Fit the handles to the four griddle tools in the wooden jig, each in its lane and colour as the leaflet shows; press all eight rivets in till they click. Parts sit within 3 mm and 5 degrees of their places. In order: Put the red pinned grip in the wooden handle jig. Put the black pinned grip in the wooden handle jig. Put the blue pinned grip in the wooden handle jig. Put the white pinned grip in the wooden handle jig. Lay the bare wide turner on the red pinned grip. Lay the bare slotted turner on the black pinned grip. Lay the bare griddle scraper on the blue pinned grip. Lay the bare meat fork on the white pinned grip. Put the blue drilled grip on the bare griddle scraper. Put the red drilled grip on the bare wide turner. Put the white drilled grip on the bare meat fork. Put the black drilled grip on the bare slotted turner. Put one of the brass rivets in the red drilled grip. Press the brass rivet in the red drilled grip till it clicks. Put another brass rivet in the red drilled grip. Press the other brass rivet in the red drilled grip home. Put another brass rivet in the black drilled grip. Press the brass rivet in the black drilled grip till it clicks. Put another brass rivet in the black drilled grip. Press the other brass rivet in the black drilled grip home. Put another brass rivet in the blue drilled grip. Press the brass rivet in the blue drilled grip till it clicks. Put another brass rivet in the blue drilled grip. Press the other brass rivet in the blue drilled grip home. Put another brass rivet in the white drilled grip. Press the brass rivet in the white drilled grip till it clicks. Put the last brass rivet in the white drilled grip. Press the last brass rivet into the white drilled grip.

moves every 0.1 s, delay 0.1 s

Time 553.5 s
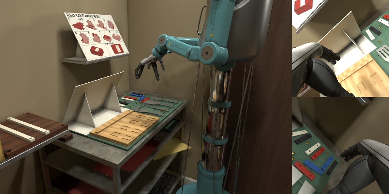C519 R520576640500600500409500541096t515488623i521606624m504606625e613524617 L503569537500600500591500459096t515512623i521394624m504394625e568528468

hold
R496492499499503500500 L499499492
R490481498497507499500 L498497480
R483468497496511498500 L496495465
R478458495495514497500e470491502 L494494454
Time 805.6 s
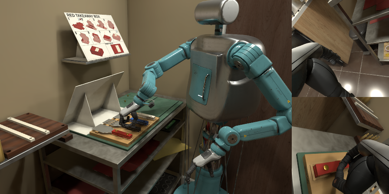C519 R478623494500600500402500482000t518540606i520550607m507544564e513566569 L558656440500600500597500526096t515512623i521394624m504394625e652589451

R505497553i497515501m500500509e491499554
R506500554t500490502m500500505e496499554
R506501555t500496500e501499554
R505501555501500500500e504497553
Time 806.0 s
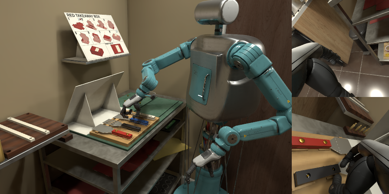C519 R479621514498600499402498482010t517529607i518565607m506543574e509566592 L558656440500600500597500526096t515512623i521394624m504394625e652589451

R505501554e508495553
R506501554500500500500t500499500e511493552
R505500550e514492548
R503501531500500500500e510494529
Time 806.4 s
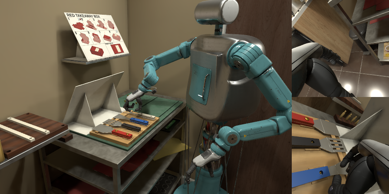C519 R481621537497600499402497482012t518528606i517566607m506543574e512564615 L558656440500600500597500526096t515512623i521394624m504394625e652589451

R501500511
hold
hold
hold
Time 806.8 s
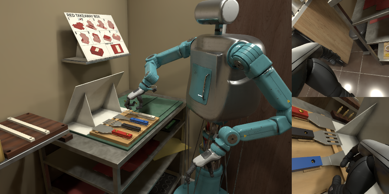C519 R482621545497600499402497482013t518527606i517566607m506543574e514562623 L558656440500600500597500526096t515512623i521394624m504394625e652589451

Re507514500
R500500499e515528500
Re519533499
Re521532497
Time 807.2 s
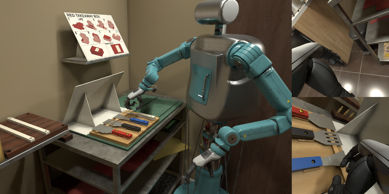C519 R482621545498600499402498482013t518527606i517566607m506543574e517568623 L558656440500600500597500526096t515512623i521394624m504394625e652589451

Re522532494
Re524532491
Re525532488
Re526531485
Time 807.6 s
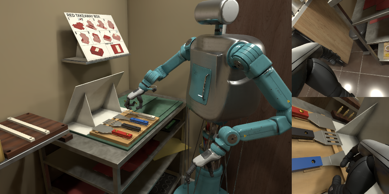C519 R482621545498600499402498482013t518527606i517566607m506543574e527582621 L558656440500600500597500526096t515512623i521394624m504394625e652589451

Re527530482
Re529528478
Re530526475
Re530524471
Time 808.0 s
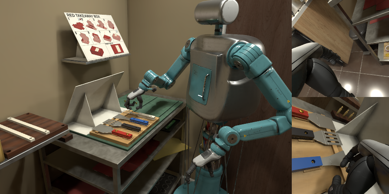C519 R482621545498600499402498482013t518527606i517566607m506543574e538594613 L558656440500600500597500526096t515512623i521394624m504394625e652589451

Re530521468
Re530518465
Re529514462
R500500500e520508473
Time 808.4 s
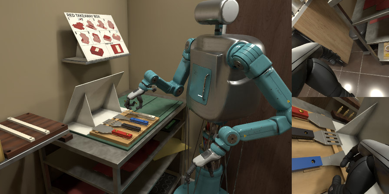C519 R482621545498600499402498482013t518527606i517566607m506543574e551604600 L558656440500600500597500526096t515512623i521394624m504394625e652589451

Re508502489
hold
hold
hold
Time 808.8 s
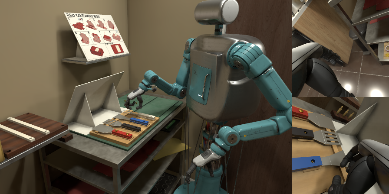C519 R482621545498600499402497482013t518527606i517566607m506543574e557605593 L558656440500600500597500526096t515512623i521394624m504394625e652589451

R502500522e500499528
R504500545500500501500e506497548
R506500555e514496549
R506500554
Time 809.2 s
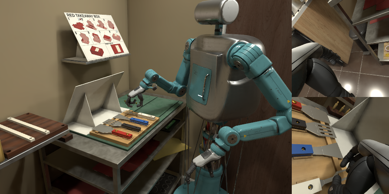C519 R483621558496600499402496482013t518527606i517566607m506543574e557605603 L558656440500600500597500526096t515512623i521394624m504394625e652589451

R505500553500500501500
R504500554
R504500554
R501500553
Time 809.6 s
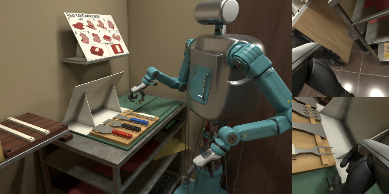C519 R485621578495600499402495482013t518527606i517566607m506543574e566602622 L558656440500600500597500526096t515512623i521394624m504394625e652589451

R494500552500500501500
R487501552
R480501549
R473501546500501501500
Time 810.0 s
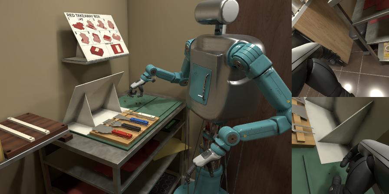C519 R481621603495600499402494482013t518527606i517566607m506543574e572595635 L558656440500600500597500526096t515512623i521394624m504394625e652589451

R469503544
R469509542501500501500
R472519538
R475527533500500501500
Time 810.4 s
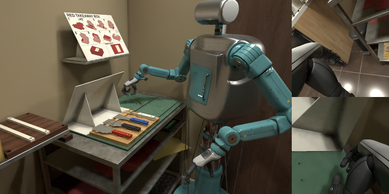C519 R470623620494600499402494482013t518527606i517566607m506543574e566589642 L558656440500600500597500526096t515512623i521394624m504394625e652589451

R481527525
R487522517
R493513508
R498504502
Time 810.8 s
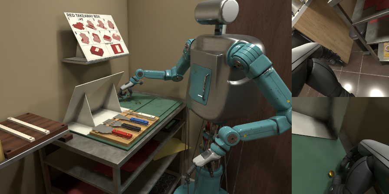C519 R461634632493600498402493482013t518527606i517566607m506543574e560588641 L558656440500600500597500526096t515512623i521394624m504394625e652589451

hold
hold
hold
hold
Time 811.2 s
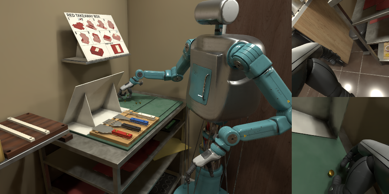C519 R461634632493600499402493482013t518527606i517566607m506543574e559588641 L558656440500600500597500526096t515512623i521394624m504394625e652589451

R500505497
R500510494
R500511495500500501500
R500510498
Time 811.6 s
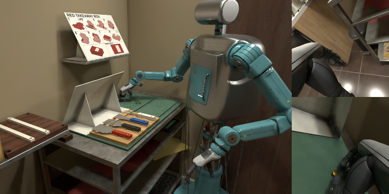C519 R461637630493600499402493482013t518527606i517566607m506543574e559589640 L558656440500600500597500526096t515512623i521394624m504394625e652589451

R500506500
hold
hold
R500500500
